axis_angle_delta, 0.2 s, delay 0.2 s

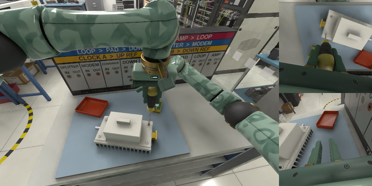R 568 -53 128, -8 88 -46, 100 10 0, 20. L 407 -80 218, 0 -1 -100, 18 98 -1, 29. Base. Head -7 44. Camera 161 -10 491, 71 -9 -70, -12 -99 0

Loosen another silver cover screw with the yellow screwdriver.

right position: 0.0 0.0 0.0
left position: -0.1 0.1 -0.3; rotation: 0.02 0.01 1.00 49.7; gripper: 0.0
base: 0.0 0.0 0.0
